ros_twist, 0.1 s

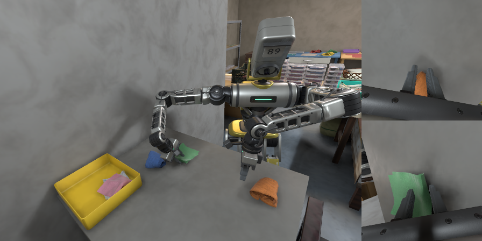R 263 -404 25, -40 36 -84, 81 -29 -51, 32. L 432 -104 112, 7 -14 -99, -99 10 -8, 20. Base. Camera 982 -187 637, -86 -23 -45, -22 97 -8

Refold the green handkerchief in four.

right_twist: {linear: {x: -0.022, y: 0.009, z: 0.003}, angular: {x: -0.05, y: -0.02, z: 0.00}}
right_gripper: {position: 0.032}
left_twist: {linear: {x: 0.000, y: 0.000, z: 0.000}, angular: {x: 0.00, y: 0.00, z: 0.00}}
left_gripper: {position: 0.020}
cmd_vel: {linear: {x: 0.000, y: 0.000}, angular: {z: 0.00}}
